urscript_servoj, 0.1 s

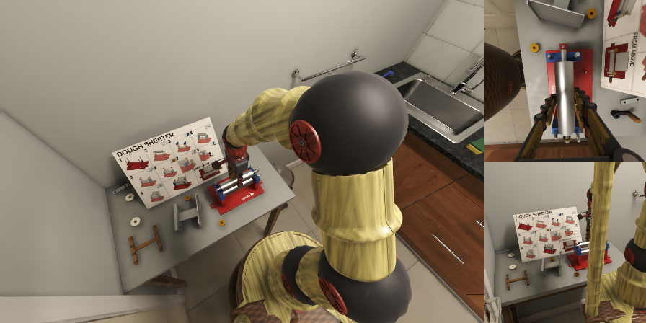R joints -9 -6 34 113 1 37 87, 439 65 1004, 1 1 -100, 98 20 1, 37. Torso joints 252. Base. Camera 44 170 1732, 54 -18 -82, -31 -95 0
servoj([-0.1524, -0.1017, 0.5979, 1.9805, 0.0092, 0.6543, 1.5161])
rq_move(184)
set_torso([0.252])
set_base([0.000, 0.000, 0.0000])

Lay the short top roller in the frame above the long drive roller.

servoj([-0.1511, -0.0980, 0.6040, 1.9821, 0.0095, 0.6419, 1.5142])
rq_move(202)
set_base([0.000, 0.000, 0.0001])
